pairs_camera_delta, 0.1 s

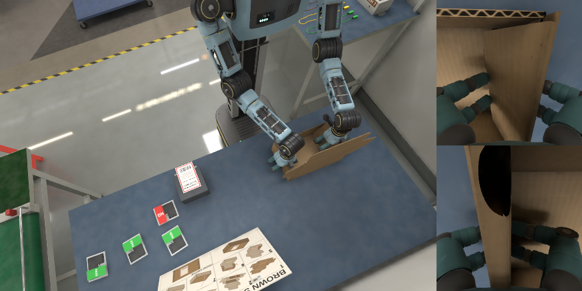R 278 83 1046, 7 40 92, 93 -36 9, 3, tips 19 -13 108, 19 6 108, -19 6 108, -19 -13 108. L 485 -6 1042, 11 39 91, 93 -37 5, 43, tips 19 27 111, 19 -32 116, -19 -32 116, -19 27 111. Base. Camera 1811, -7 -39 -92

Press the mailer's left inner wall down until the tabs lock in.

R: position x=+0 y=+3 z=+7 rotation rx=+0.3 ry=+0.1 rz=+0.0 grip=-3 thumb thumb_x=+0 thumb_y=+8 thumb_z=-6 index index_x=+0 index_y=-11 index_z=-9 middle middle_x=+0 middle_y=-11 middle_z=-9 ring ring_x=+0 ring_y=+12 ring_z=-10 | L: position x=+6 y=+5 z=+12 rotation rx=+1.4 ry=+4.0 rz=-1.8 grip=-10 thumb thumb_x=+0 thumb_y=-5 thumb_z=-2 index index_x=+0 index_y=+11 index_z=-4 middle middle_x=+0 middle_y=+11 middle_z=-4 ring ring_x=+0 ring_y=-9 ring_z=-4 | base forward=+0 left=+0 turn_left=+0.0
